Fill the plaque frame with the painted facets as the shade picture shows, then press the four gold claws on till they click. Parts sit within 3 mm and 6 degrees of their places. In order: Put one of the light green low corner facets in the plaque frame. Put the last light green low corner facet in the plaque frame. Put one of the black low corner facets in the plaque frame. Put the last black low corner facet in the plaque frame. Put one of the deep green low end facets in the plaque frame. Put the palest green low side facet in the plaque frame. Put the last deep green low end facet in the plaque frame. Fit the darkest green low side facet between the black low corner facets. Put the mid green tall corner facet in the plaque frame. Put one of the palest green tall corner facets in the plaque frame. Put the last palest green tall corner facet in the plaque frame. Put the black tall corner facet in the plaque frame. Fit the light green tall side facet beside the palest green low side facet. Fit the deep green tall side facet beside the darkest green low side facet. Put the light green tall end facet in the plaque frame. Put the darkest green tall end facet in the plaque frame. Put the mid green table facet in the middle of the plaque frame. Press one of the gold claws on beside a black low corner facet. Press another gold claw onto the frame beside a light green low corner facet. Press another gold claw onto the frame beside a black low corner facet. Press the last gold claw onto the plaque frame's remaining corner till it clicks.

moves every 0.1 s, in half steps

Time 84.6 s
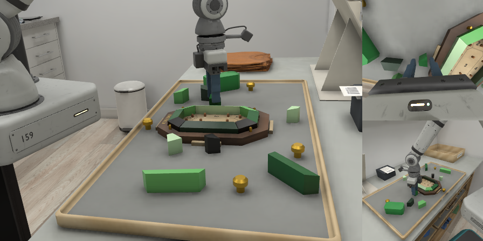C520 R512578484500600500515500401036e456447471

R500498500
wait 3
R500500500500500500464
hold
hold
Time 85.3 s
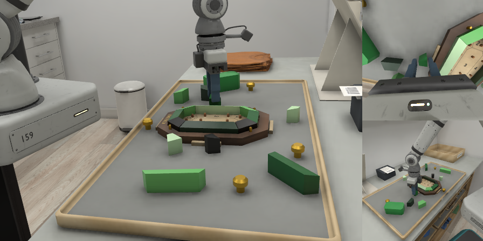C520 R512578484500600500515500401025e456447471

hold
hold
hold
R500488500
R500470500
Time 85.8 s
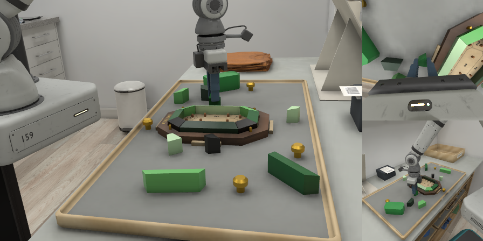C520 R512578484500600500515500401021e456446471

R500450494500498500500
R503436481500494500500
R510438450500486500500
R516454411500478500500
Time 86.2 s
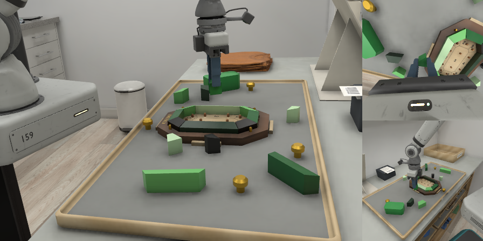C520 R513567480501600500520500402021e450441467

R520474381501470502500
R523488368498466501500
R524500370498468501500
R520510381498470501500
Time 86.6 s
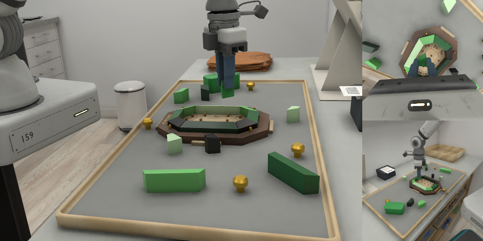C520 R518563456500600501540500408021e450441456

R517518407498476501500
R511524441498484499500
R505520472
R502514491500498500500
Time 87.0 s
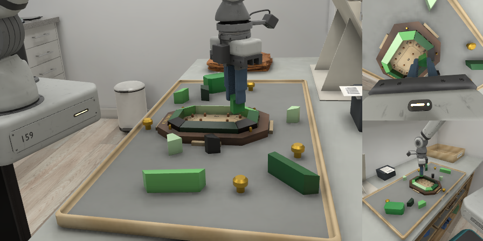C520 R521567442500600500551500414021e454444449

R499508498
hold
hold
hold
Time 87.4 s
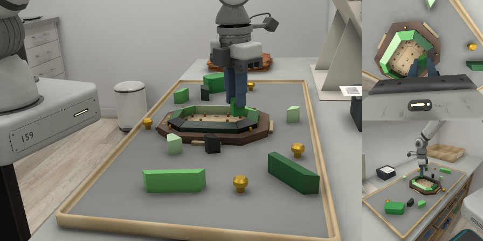C520 R521568442500600500551500414021e455445449

R502510499
R502522499
R503526497500502500500
R503522495
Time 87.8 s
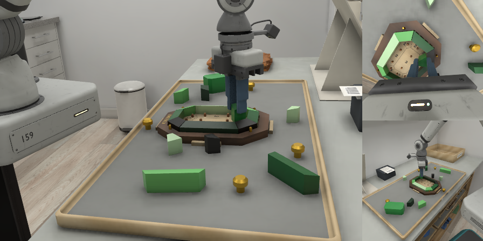C520 R521572442500600500551500414021e457446449

R501516498
R500516500
R500514500
R499512498
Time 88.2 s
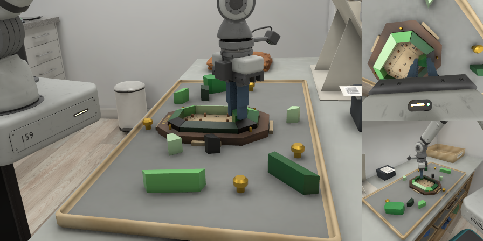C520 R522575441500600500550500414021e459448448

hold
R500502500
hold
hold
R500500500500500500510
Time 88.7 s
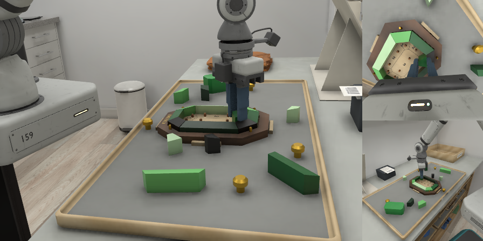C520 R521576441500600500550500414021e459448448

hold
hold
hold
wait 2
R500484500500500500505
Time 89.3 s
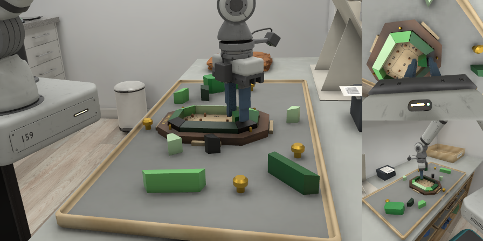C520 R521576441500600500550500414031e459448448

R502468501
R511462503499496498500
R523468508500490500500
R552480517500480500500
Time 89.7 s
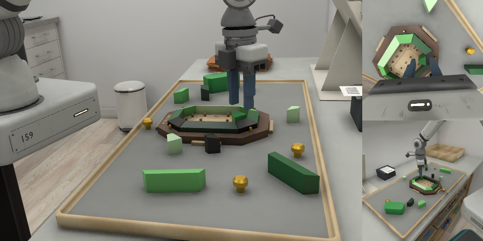C520 R525569442500600500554500416036e457446449

R581490526500472500500
R600502534500466500500
R604508535500464500500
R597514532500466500500
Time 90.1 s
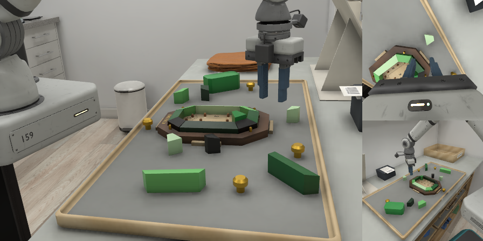C520 R544569449499600500572500431036e467455452

R584516530499470498500
R557516520499478498500
R532510510499488498500
R513506503
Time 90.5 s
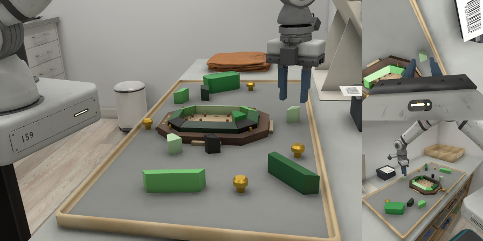C520 R554572453500600500581500441036e475465454

hold
hold
hold
hold
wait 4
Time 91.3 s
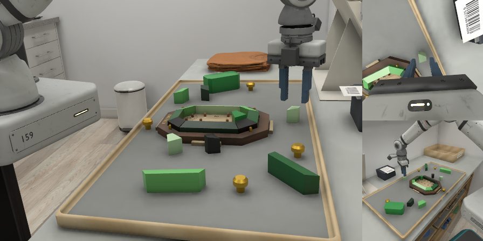C520 R555572453500600500581500441036e475465454

R500514500
R500528500
R498532501
R498526501
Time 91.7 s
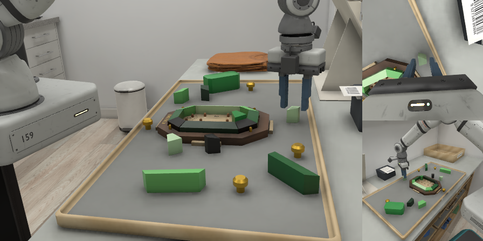C520 R555577453500600500581500441036e476467454

hold
R500506500
hold
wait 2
R500498500500500500464
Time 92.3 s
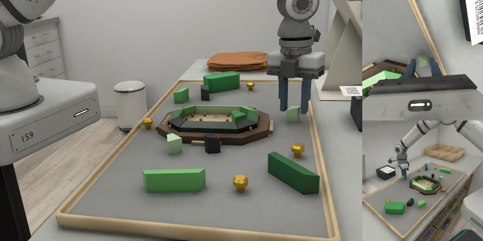C520 R555579453500600500581500441036e477468454

hold
hold
hold
hold
hold
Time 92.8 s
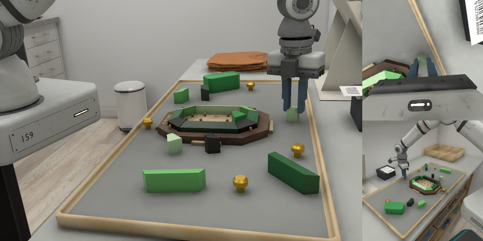C520 R555578453500600500581500441021e477468454

R500490500
R500470500
R492448500
R480432503500502500500
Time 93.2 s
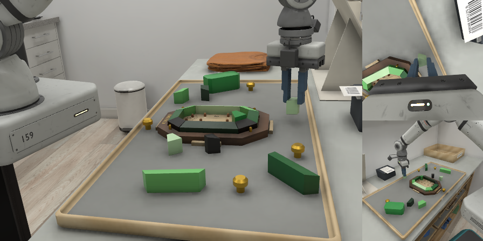C520 R554573453500600500581499441021e475465454

R451436509501510502500
R413452517501518502500
R383472520500524500500
R368486524500526500500
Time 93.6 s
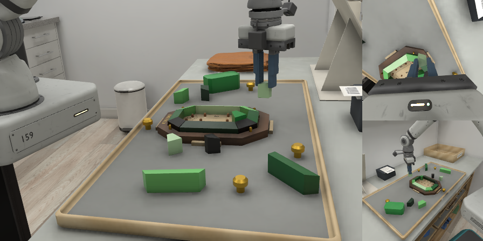C520 R539563455501600500574499432021e463451455

R364496525501528502500
R362500526501528502500
R370504524501528502500
R379512521501524502500
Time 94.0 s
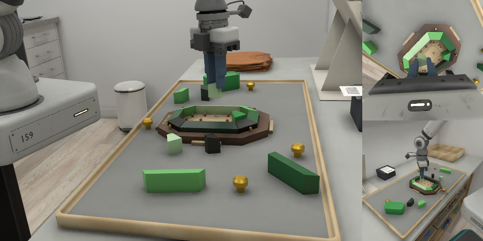C520 R512563459501600500559499420021e446438457

R408520518501518502500
R443526511501512502500
R474522505
R492518500
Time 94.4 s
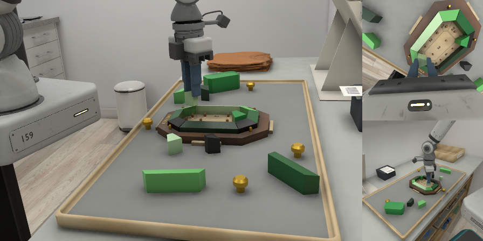C520 R499567462500600500551500414021e441435458

R498508501
hold
hold
hold
R500510500
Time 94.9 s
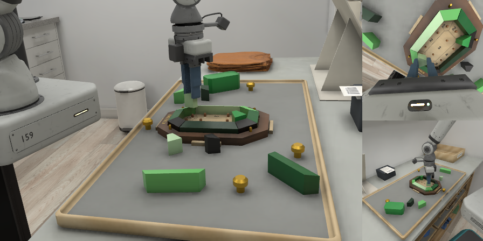C520 R498568462500600500552500414021e442436459

R500518500500502500500
R499522502
R497520505
R497518503
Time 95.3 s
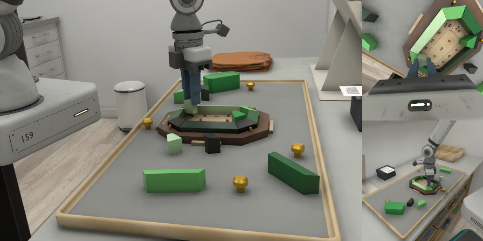C520 R498573462500600500551500414021e445437459

R499514502
R500512500
R500510500
R500506500
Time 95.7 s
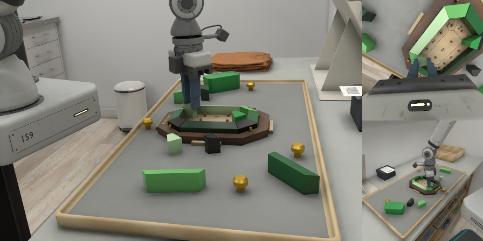C520 R498575462500600500551500414021e447439459

hold
hold
R500500500500500500510
hold
hold
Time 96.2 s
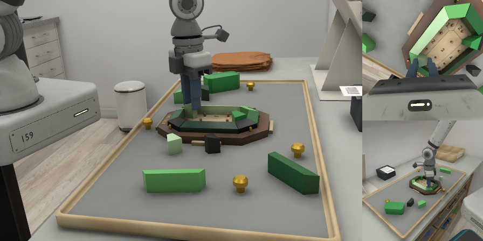C520 R498575462500600500551500414025e447439459

hold
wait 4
R500486500500500500505
R499470498
R495464489
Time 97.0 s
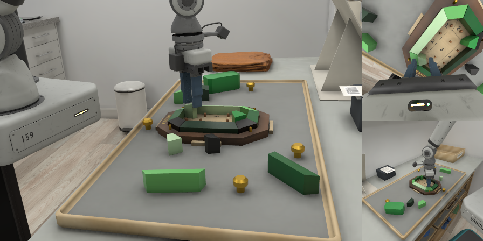C520 R498573462500600500551500414036e445438459

R490470471
R481482435500504500500
R472492402500506500500
R464500379500506500500
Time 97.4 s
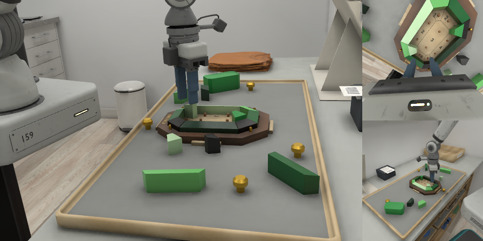C520 R495568451500600500549500413036e440435453

R461508376500506500500
R463514382498506501500
R469518397498504501500
R479514427498502501500
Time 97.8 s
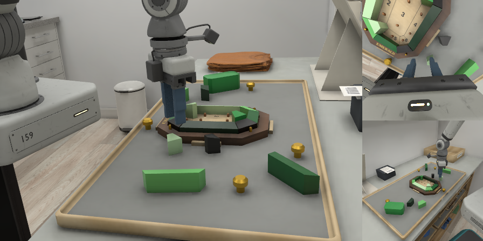C520 R488571428500600501546501411036e438435442

R487512460498502501500
R496506485
hold
hold
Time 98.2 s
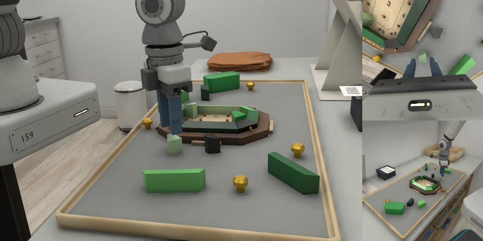C520 R487572422500600500545500411036e439436440

R500500500
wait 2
R500514500
R501526502
R501532502
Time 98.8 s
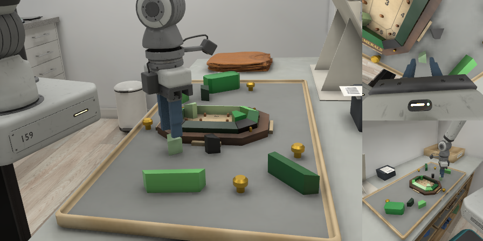C520 R487575422500600500545500411036e441437439

R501526502
R498514501
hold
hold
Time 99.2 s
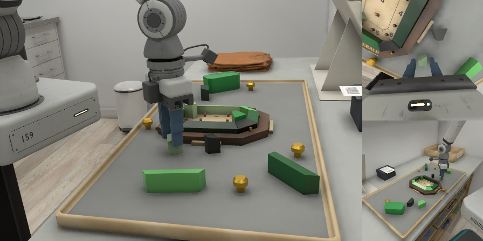C520 R487578422500600500545500411036e443439438

hold
R500500500500500500464
hold
hold
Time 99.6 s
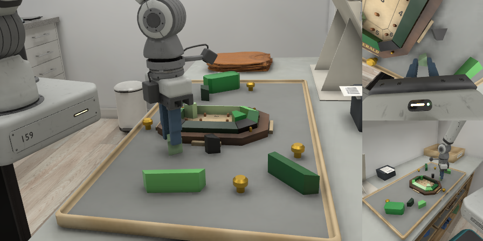C520 R487578422500600500545500411022e443439438

hold
hold
hold
R500488500
R500470500
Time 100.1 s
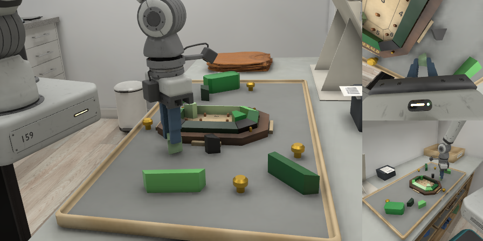C520 R487577422500600500545500411021e443438438

R505448503500496500500
R511434510500488500500
R526436522500468500500
R546452540500442500500
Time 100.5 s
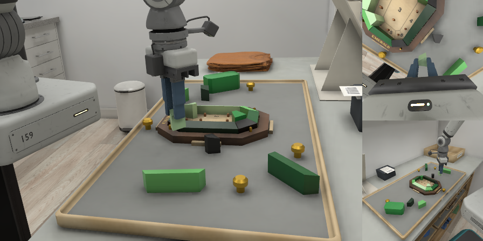C520 R490565425500600500558500418021e435434442

R564472554500422500500
R572490562500412500500
R573498564502408499500
R573500564502406499500
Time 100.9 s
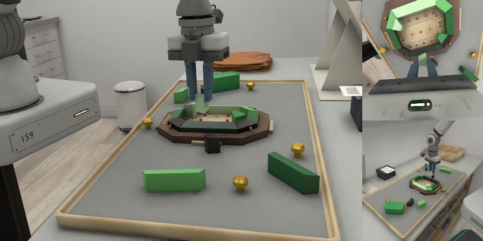C520 R504563438500600500594500466021e440435447

R574500563500406500500
R574500563500408500500
R572504560500412500500
R564510554502420499500
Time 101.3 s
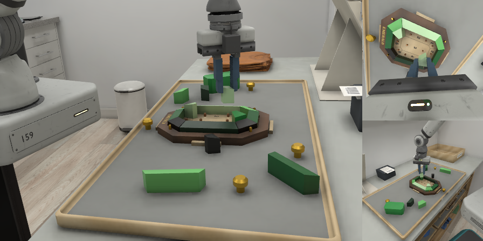C520 R519563450499600499596501528021e449440453

R549520543502438499500
R530526527501462498500
R514524513499482498500
R505516503
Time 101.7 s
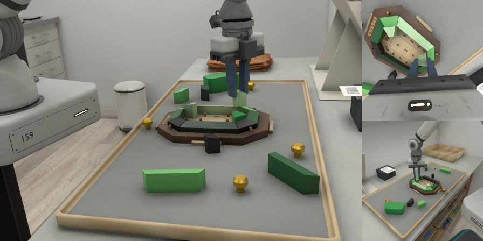C520 R524568455500600500586500551021e456445455

R502508499500498500500
hold
R500500500
hold
hold
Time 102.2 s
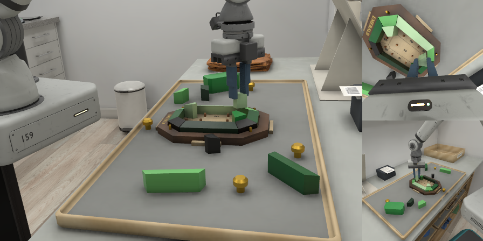C520 R524569455500600500586500551021e457446455

R500510500
R500520500
R502524501
R505520503
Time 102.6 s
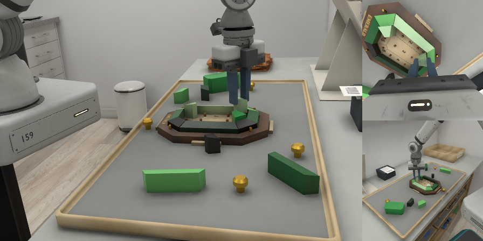C520 R525572455500600500586500551021e459447455

R503516503
R501514502
R500512500
R500510500
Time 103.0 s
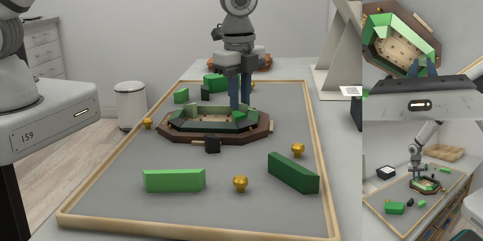C520 R525575456500600500586500551021e460449456

hold
R500502500
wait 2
R500502500500500500510
hold
